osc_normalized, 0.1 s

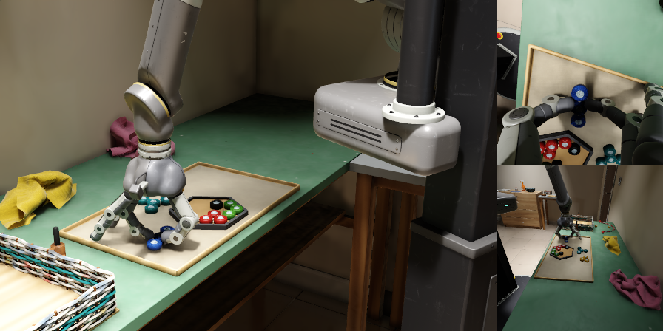R 349 375 21, 2 2 -100, 79 61 3, 16, tips 0 -22 158, 30 114 165, 0 18 160, -30 114 166. Camera -651 875 589, 76 -54 -35, -58 -81 0

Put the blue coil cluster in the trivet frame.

[-0.001, 0.000, 0.042, 0.000, 0.000, 0.000, 0.98, 0.000, 0.000, 0.000, 0.000, -0.018, 0.012, 0.000, 0.000, 0.000, 0.000, -0.013, 0.005]
